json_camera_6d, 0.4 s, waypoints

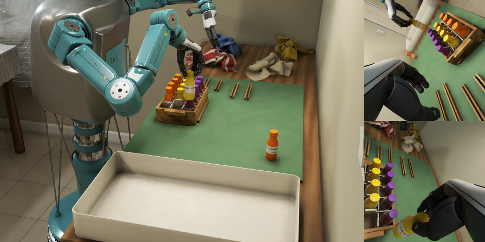R 26 -168 1500, 1 89 45, 84 -25 49, 17, tips 15 30 124, 21 63 125, 4 63 125. L 144 -332 1866, 36 86 36, 4 -40 92, 42, tips 15 -18 125, 21 -76 125, 4 -75 125. Base. Camera 1560, 0 -89 -46
{"right": {"position": [0.026, -0.168, 1.500], "rotation": [-0.548, -0.377, 0.747, 0.836, -0.253, 0.486], "gripper": 0.017, "thumb": [0.015, 0.030, 0.124], "index": [0.021, 0.063, 0.125], "middle": [0.004, 0.063, 0.125]}, "left": {"position": [0.144, -0.332, 1.866], "rotation": [-0.931, 0.317, 0.180, 0.042, -0.397, 0.917], "gripper": 0.042, "thumb": [0.015, -0.018, 0.125], "index": [0.021, -0.076, 0.125], "middle": [0.004, -0.075, 0.125]}, "base": [0.000, 0.000, 0.000]}

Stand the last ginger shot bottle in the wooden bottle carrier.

{"right": {"position": [-0.016, -0.193, 1.549], "rotation": [-0.551, -0.381, 0.743, 0.835, -0.251, 0.490], "gripper": 0.003, "thumb": [0.016, 0.044, 0.120], "index": [0.021, 0.055, 0.123], "middle": [0.004, 0.058, 0.123]}, "left": {"position": [0.144, -0.332, 1.866], "rotation": [-0.931, 0.317, 0.180, 0.042, -0.397, 0.917], "gripper": 0.042, "thumb": [0.015, -0.018, 0.125], "index": [0.021, -0.076, 0.126], "middle": [0.004, -0.075, 0.125]}, "base": [0.000, 0.000, 0.000]}
